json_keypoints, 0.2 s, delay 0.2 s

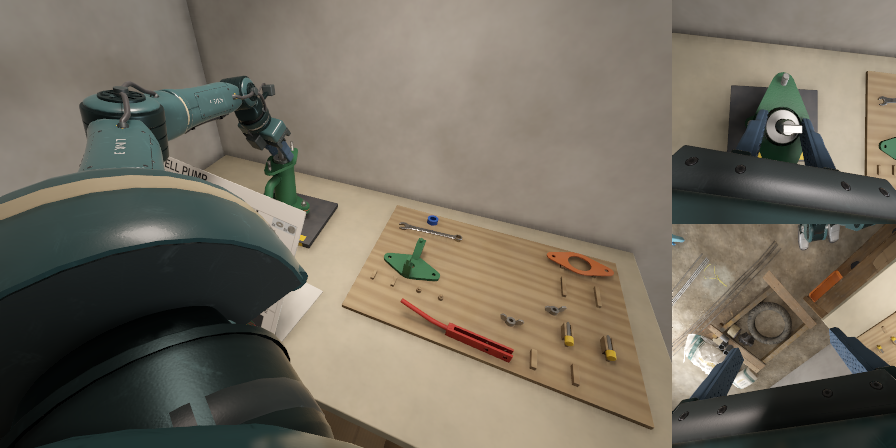R 357 -382 428, 0 0 -100, 0 100 0, 110. L 410 773 210, 47 18 -87, 36 -93 1, 41. Base. Head 54 40. Camera 79 69 617, 45 62 -64, 81 -58 0
{"right": {"points": [356.9, -382.3, 547.9, 357.0, -447.3, 427.9, 356.9, -317.3, 427.9]}, "left": {"points": [353.7, 752.0, 314.2, 421.0, 745.0, 210.5, 398.8, 801.8, 210.2]}, "base": [0.0, 0.0, 0.000], "head": [0.949, 0.700]}

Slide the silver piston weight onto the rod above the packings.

{"right": {"points": [356.8, -382.4, 547.9, 356.8, -447.3, 427.9, 356.8, -317.3, 427.9]}, "left": {"points": [353.6, 752.0, 314.2, 423.7, 738.0, 210.6, 396.0, 808.7, 210.2]}, "head": [0.947, 0.700]}
